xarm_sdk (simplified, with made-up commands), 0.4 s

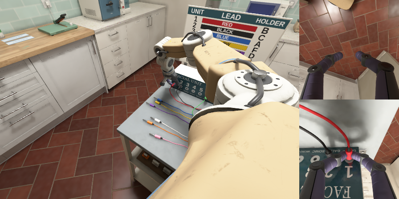R 345 -724 49, -5 -45 -89, 99 -10 0, 6, tips 0 -12 145, 0 11 146. L 325 294 187, 8 5 -100, -51 86 0, 25, tips 0 21 146, 0 -20 147. Base. Head -55 44. Camera 66 -68 592, 41 -59 -70, -82 -57 0
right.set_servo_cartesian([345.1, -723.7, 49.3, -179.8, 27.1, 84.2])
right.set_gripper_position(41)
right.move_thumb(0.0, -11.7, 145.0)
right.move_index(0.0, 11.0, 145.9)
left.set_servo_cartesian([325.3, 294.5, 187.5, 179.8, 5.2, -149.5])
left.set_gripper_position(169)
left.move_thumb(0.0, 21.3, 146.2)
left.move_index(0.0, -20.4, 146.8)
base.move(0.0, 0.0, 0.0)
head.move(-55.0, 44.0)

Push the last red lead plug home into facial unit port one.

right.set_servo_cartesian([344.2, -725.4, 48.2, -179.8, 27.3, 84.1])
right.set_gripper_position(135)
right.move_thumb(0.0, -19.9, 145.3)
right.move_index(0.0, 18.8, 146.1)
left.set_servo_cartesian([325.4, 293.4, 187.8, 179.8, 5.2, -149.5])
left.move_index(0.0, -20.5, 146.8)
head.move(-54.9, 44.0)
